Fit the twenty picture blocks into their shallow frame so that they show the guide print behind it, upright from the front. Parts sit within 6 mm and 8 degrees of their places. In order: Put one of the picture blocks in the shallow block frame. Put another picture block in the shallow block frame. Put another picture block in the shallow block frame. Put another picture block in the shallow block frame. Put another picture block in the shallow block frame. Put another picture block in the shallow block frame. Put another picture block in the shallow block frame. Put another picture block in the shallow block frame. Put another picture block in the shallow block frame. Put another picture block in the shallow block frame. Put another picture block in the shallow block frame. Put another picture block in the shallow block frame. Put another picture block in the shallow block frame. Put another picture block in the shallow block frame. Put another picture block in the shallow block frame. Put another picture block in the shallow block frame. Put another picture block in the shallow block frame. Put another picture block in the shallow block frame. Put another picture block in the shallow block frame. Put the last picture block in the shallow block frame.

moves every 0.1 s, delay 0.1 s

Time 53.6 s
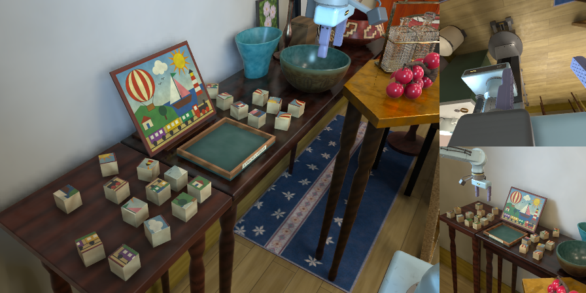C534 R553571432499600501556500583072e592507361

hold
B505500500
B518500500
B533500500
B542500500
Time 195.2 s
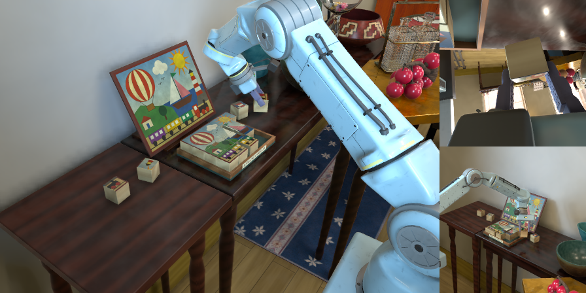C534 R533629487558582499511493599039e532553420

R491501447495537501500
R491500462496527501500
R493500476497517501500
R496501489
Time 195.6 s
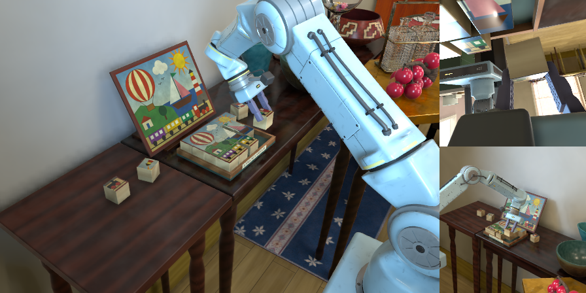C534 R530629466548581467557500582039e532549417

hold
R500500500500501500500
R500500500
R500500500500500500500
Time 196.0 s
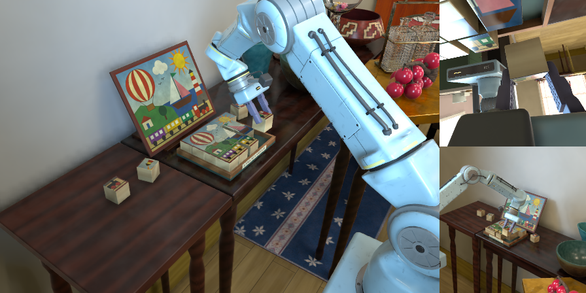C534 R529629466547581465559500581039e532549417

R500501500
R501505501503500499500
R501510501506501498500
R500515500506501498500
R500518500504500499500
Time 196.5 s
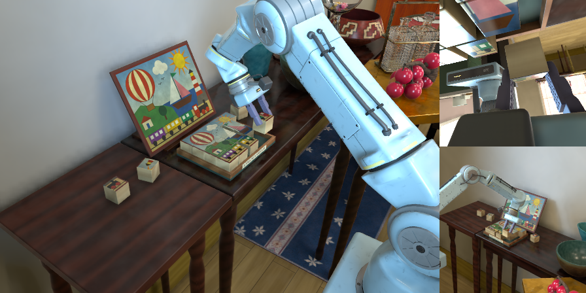C534 R530631466548582469559496580039e531549416

R498516502
R496512503
R496510502
R498509500
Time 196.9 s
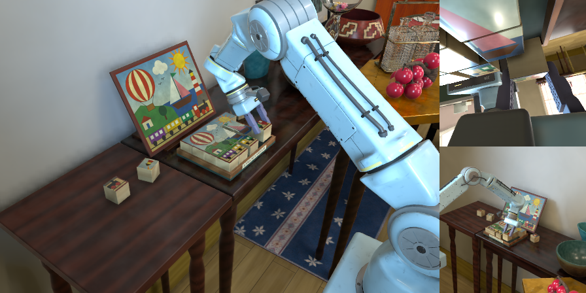C534 R528639467549582471559493580039e529554418

R498509499
R497508497
R496506495
R495503493
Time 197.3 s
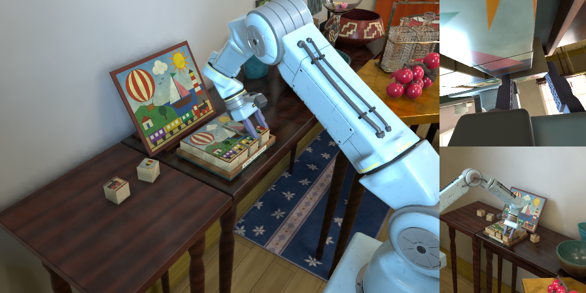C534 R528642466549582471559493580039e528555418

R496502494
R497502496
R498502498
hold
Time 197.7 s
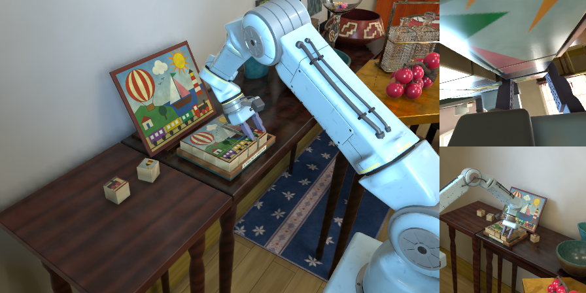C534 R526643464549582472559492580039e527555417

hold
hold
R499502499500500501510
hold
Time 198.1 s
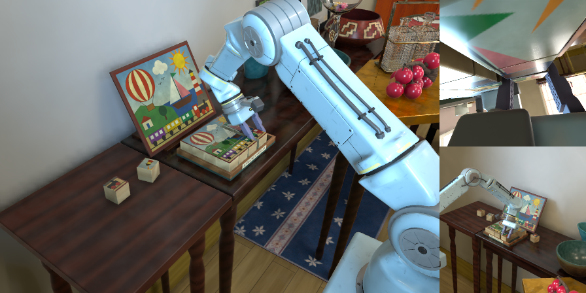C534 R526643464549582472559492580039e527555417

hold
hold
R500497500
R500491500
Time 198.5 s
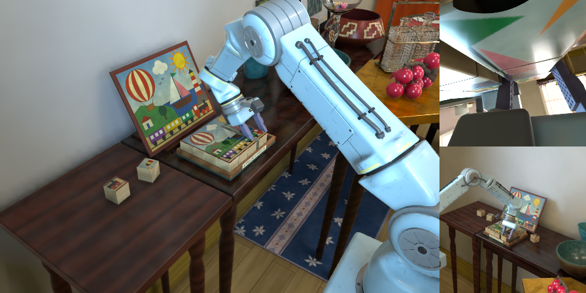C534 R526644463549583472559493580049e527555417

R500482500
R500475500
R499474499
R498480499
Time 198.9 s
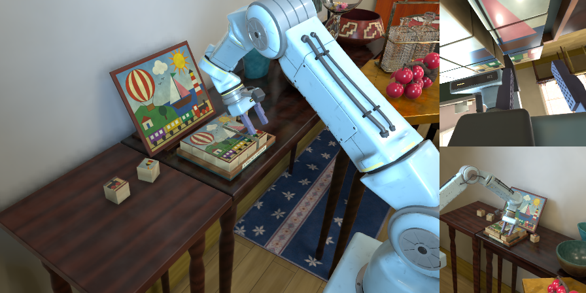C534 R526634463549583472559493580049e529549414

R491488496501499502500
R481496492502497504500
R469499485503495507500
R457501480505494510500
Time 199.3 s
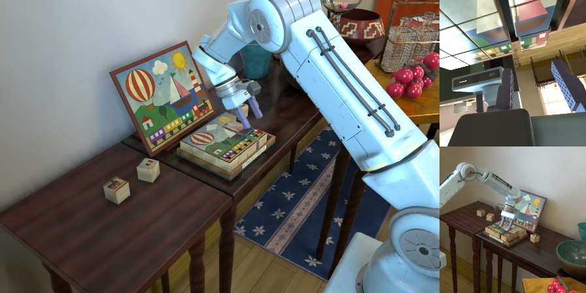C534 R520631460546585475557493582049e529547411

R449500476506492512500
R444501474506491513500
R443501473506492513500
R443501472505492514500
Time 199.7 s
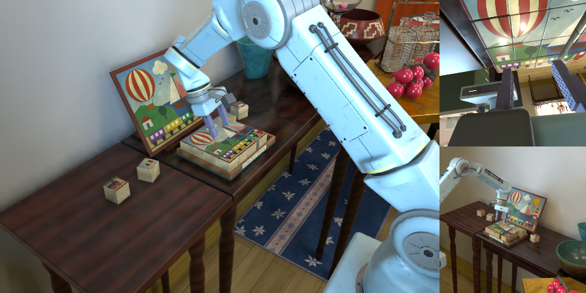C534 R497631449532594487547496588049e525542402

R441503472505492514500
R443507473505493514500
R446511474504493514500
R454511477503494512500
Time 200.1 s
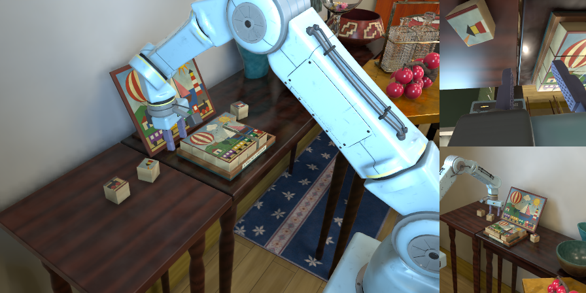C534 R472633437512599497537498593049e520541394

R464510483502495509500
R476508489501497506500
R488505495501499504500
R496502498
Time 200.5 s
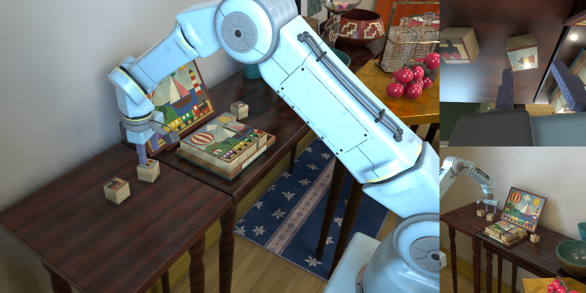C534 R458637429500600500531500595049e516544391

hold
R500500500
hold
R500502500
R500505499500499500500
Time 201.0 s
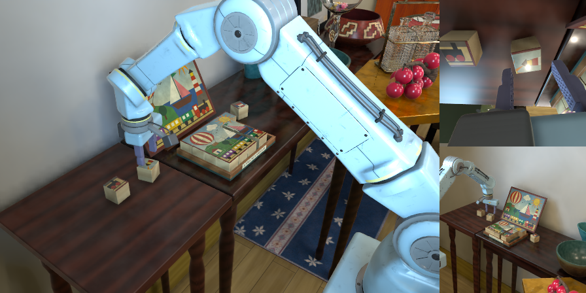C534 R457637429499600500532500595049e516544391

R499511499
R499517499
R500518500
R501514501
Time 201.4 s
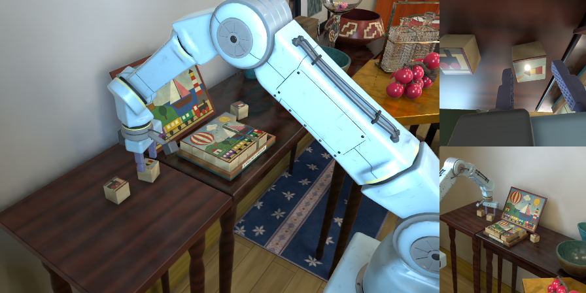C534 R457643429499600500531500595049e514546391

R501507502
R501503501
hold
hold
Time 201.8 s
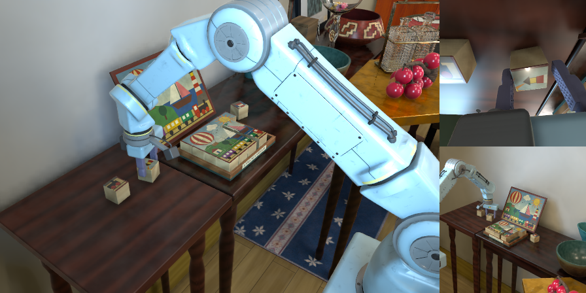C534 R457646429499600500531500595049e513548392

hold
R500500500500500500460
R500500500500500500460
R500500500500500500460
R500500500500500500461
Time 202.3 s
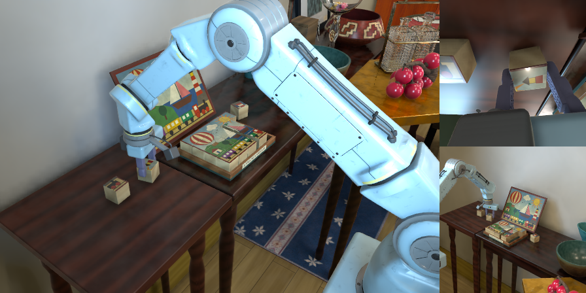C534 R457645429499600500531500595039e513548392

hold
hold
R500496500
R500489500
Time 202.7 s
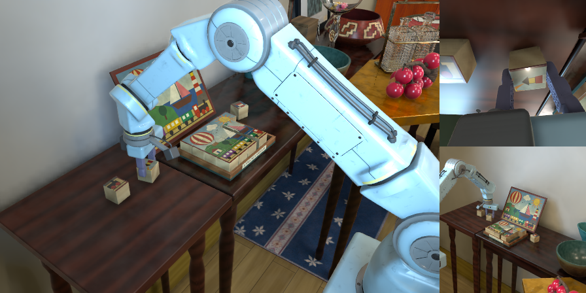C534 R457645429499600500531500595038e513548392

R503479503500502500500
R508469508500507500500
R517469517500515499500
R527476527500525499500
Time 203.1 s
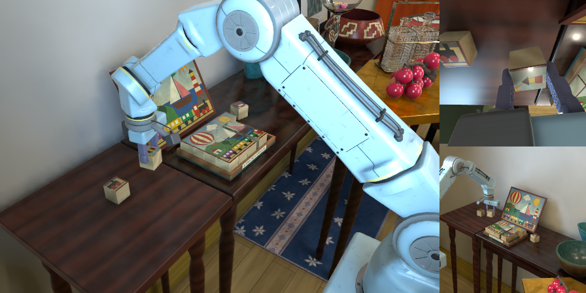C534 R460635432499600500538500592038e516543391

R536486536500533500500
R543494541500537500500
R544499543500538500500
R544500543500539500500
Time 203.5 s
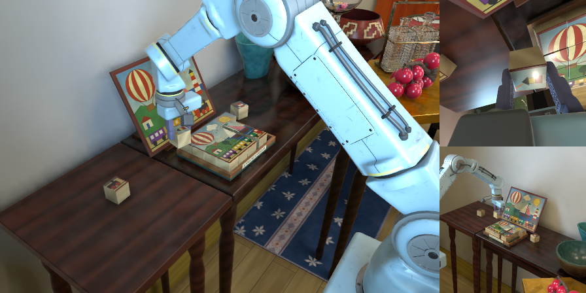C534 R476630448499600500579500562038e523539394

R545500543500540500500
R545500543500540499500
R544500543500538499500
R545502544500540500500
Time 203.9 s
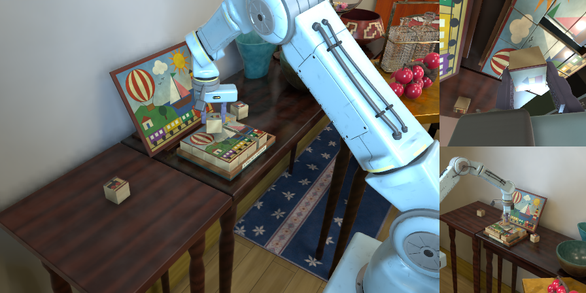C534 R498630470500600500600500499038e528541404

R544502542500538500500
R538502537500534500500
R531502530500528500500
R521502520500519500500
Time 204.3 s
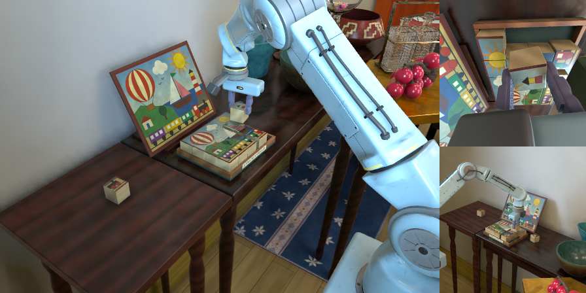C534 R515631487499600500586500449038e532547414

R511501510501510500500
hold
R501500501
hold
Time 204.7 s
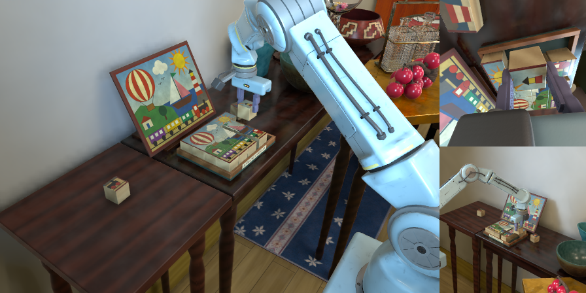C534 R518631490499600501581501441038e532548416

hold
R499504500
R499508500
R499513499
R499515498
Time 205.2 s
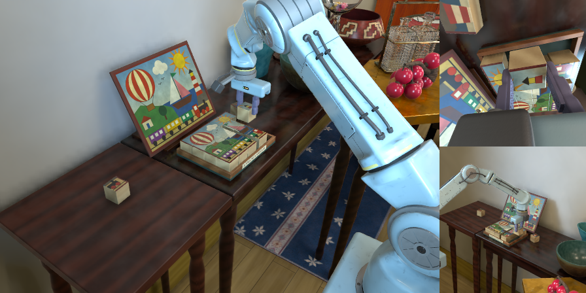C534 R517633490499600501581501441038e532549416

R498514496
R496509494e493503497
R494505493
R494504493
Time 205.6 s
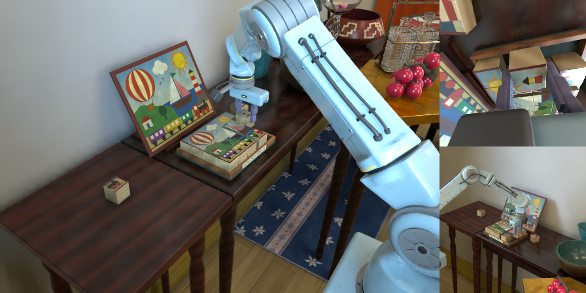C534 R516638488499600501581501441038e530551416

R496505495499499500500
R498506498
R499509500
R499509501
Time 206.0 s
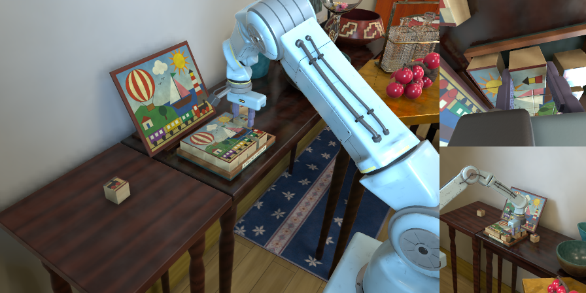C534 R515641486499600500582500442038e528551415

R498508502
R497505502
R498502501
hold
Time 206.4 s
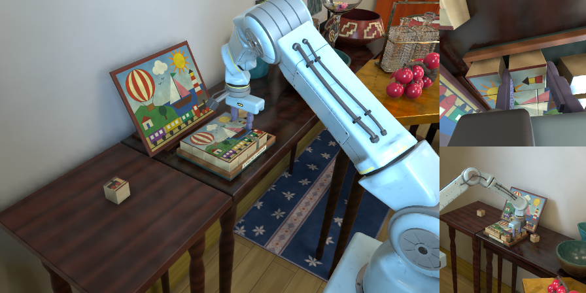C534 R514644487499600500581500442038e528554417

hold
R500501500500500500510
hold
hold
hold
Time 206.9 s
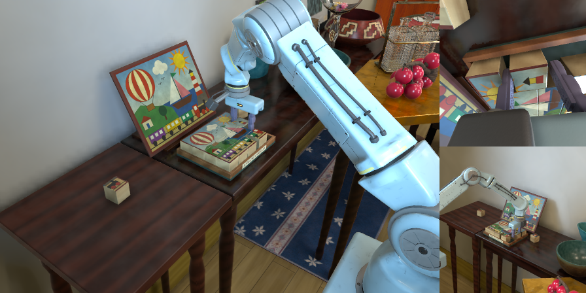C534 R514644487500600500581500442048e527554417

R500496500
R500491500
R500483501
R500476501
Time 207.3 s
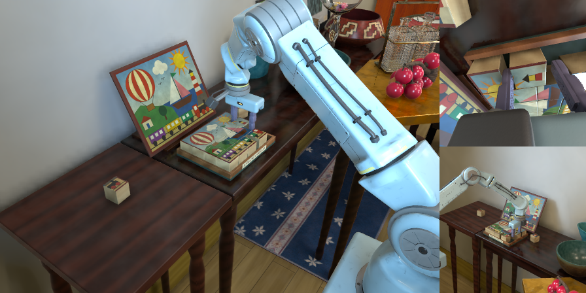C534 R514642487500600500581500442048e528553416

R500475501500497500500
R500480502500492500500
R501489505500482500500
R503496508500470500500
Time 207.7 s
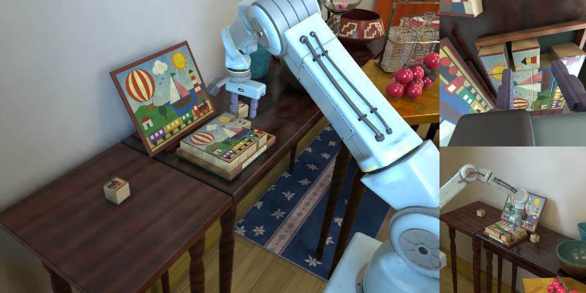C534 R514632487500600500585500447048e530549414

R504499510500460501500
R504500512500452501500
R504500513500448500500
R504500513500446500500
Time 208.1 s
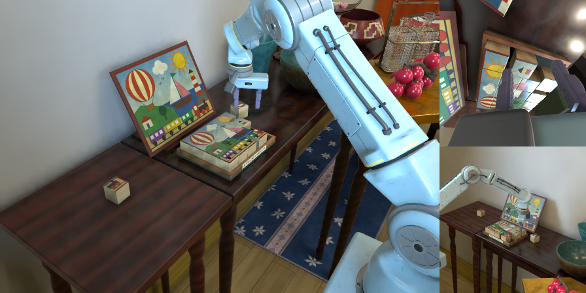C534 R515631492499600500600501503048e537548420

R505500513500445501500
R505500513500447501500
R504500513500447501500
R504501513500447501500
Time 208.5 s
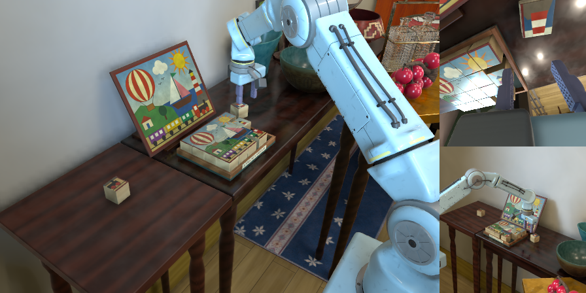C534 R517631497499600500566501575048e545551427

R505502513501448501500
R505505513501448500500
R505508512500450500500
R504511511500455501500
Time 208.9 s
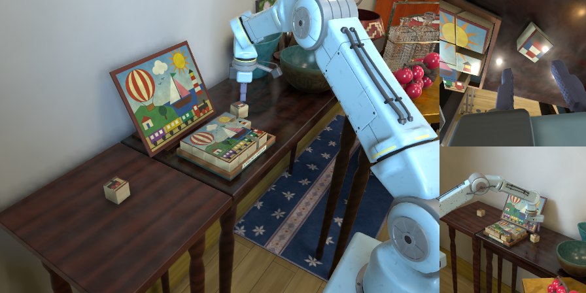C534 R519632503500600500492500600048e551555433

R504511509500464501500
R502507506500475500500
R501504503500485500500
R500502501
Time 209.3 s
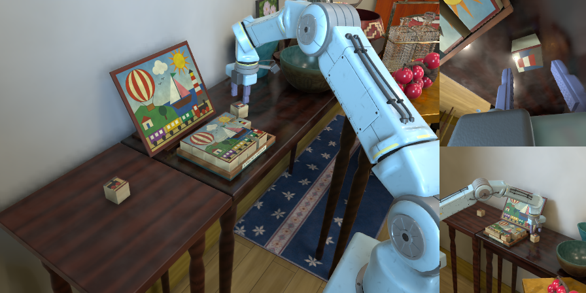C534 R521636507500600500440500580048e555561438

hold
hold
hold
R500504500
R500508499
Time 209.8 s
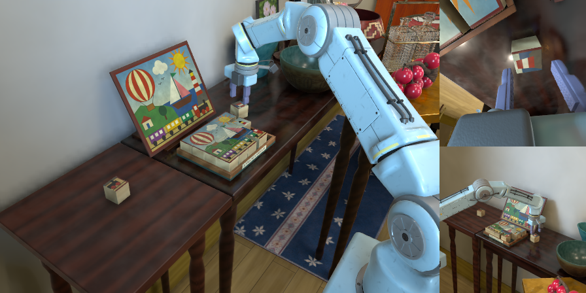C534 R521637507500600500436500577048e555561438

R500514499
R500518500
R500517501
R499511501
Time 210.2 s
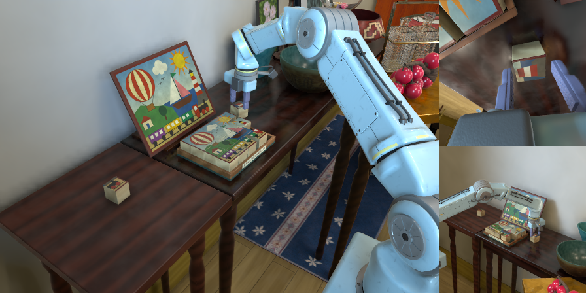C534 R521644507500600500437500577048e555564439

hold
hold
R500500500
hold
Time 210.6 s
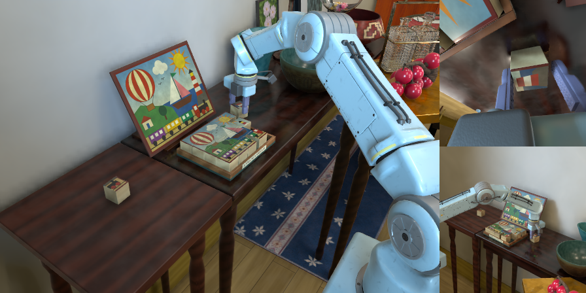C534 R520645508500600500437500577048e555565440

R500500500500499500460
R500500500500499500460
R500500500500500500460
R500500501500500500490
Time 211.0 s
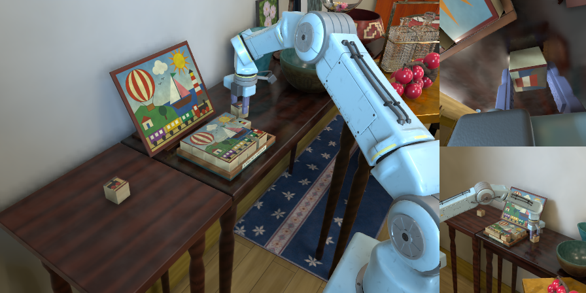C534 R520645508500600500436500577039e555565440

R500500500500500500490
R500500500500500500490
R500499500500501500500
R501493499500506500500
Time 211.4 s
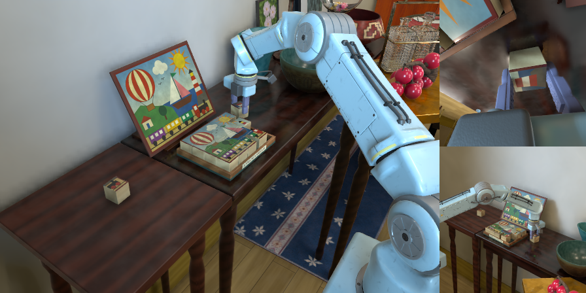C534 R520645508500600500436500577038e555565440

R501484496500513500500
R502473492500524500500
R503468489500535500500
R504472486500544499500
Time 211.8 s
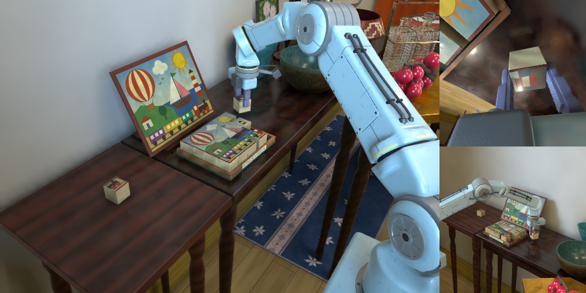C534 R521637505499600500460500592038e555560437

R504481485500550499500e489477481
R504491485500550499500e488482483
R505497485499551499500e489486484
R505500484500553500500
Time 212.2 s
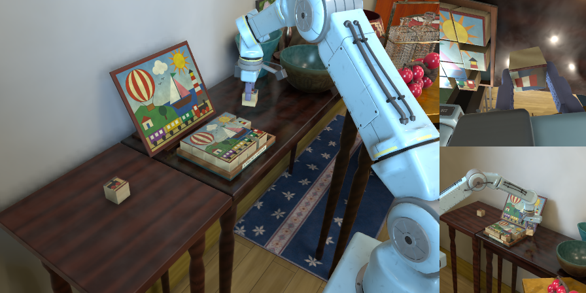C534 R523630499500600500533500594038e551549429

R505500484500554500500
R505500483500554499500
R505501484499554499500
R505501484499553499500
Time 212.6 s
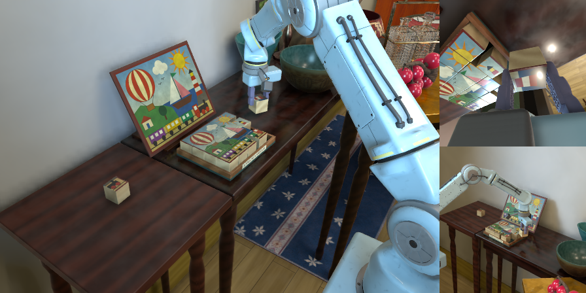C534 R526630491499600500592500540038e546544422

R506501484500554499500
R504502485500548500500
R503503487500543500500
R503502491500532499500
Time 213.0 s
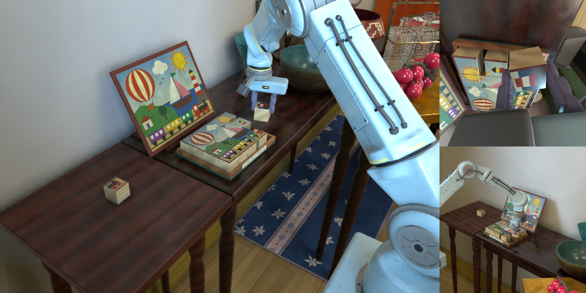C534 R528631484499600500591501458038e538541413

R502501494500520499500
R501500497499510500500
hold
R501500500500500500500
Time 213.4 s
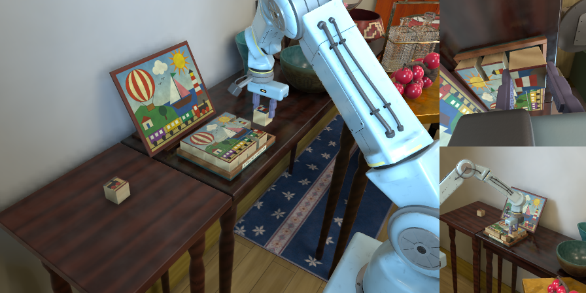C534 R528631483500600500581500441038e536541412

hold
R500500500
R500504500
R500509500
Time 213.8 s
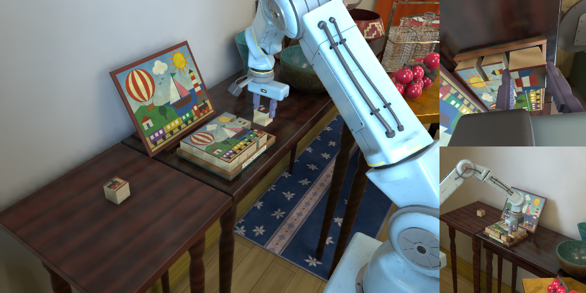C534 R529631483500600500581500442038e536541412

R500513499
R499516498
R496513496
R494508493
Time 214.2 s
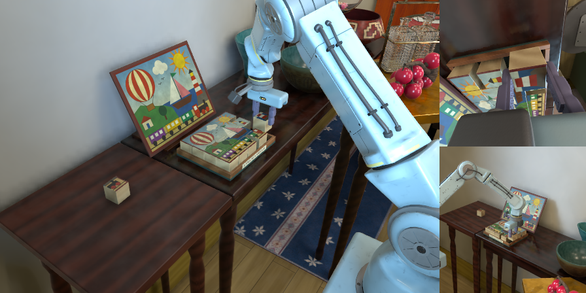C534 R528637482500600500581500442038e535543413

R494504491
R494503492
R496504495
R498507497
